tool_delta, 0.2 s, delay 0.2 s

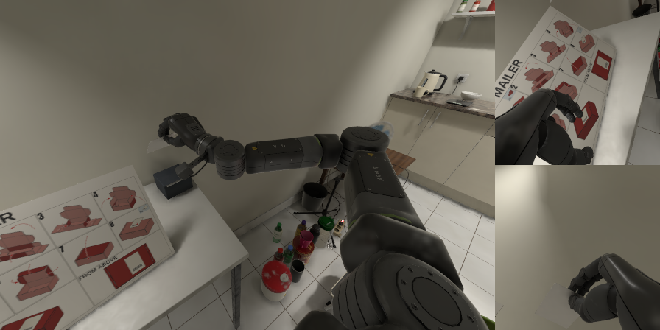R -220 238 470, -73 49 48, -35 -87 35, 0, tips 15 41 123, 24 53 125, 6 53 125, -10 42 56, -22 41 51. L -427 407 43, 0 100 0, -5 0 -100, 47, tips 15 -16 125, 24 -78 125, 6 -78 125, -10 -40 66, -21 -39 59. Base. Head -42 33. Camera 1394, 2 57 82, 100 -3 0

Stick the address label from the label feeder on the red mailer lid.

R522536476500500500500t501508498i499496498m500496498r500500500l500500500 L500500500500500500501t500500500i500501500m500500500r500500499l500500500 B500500500
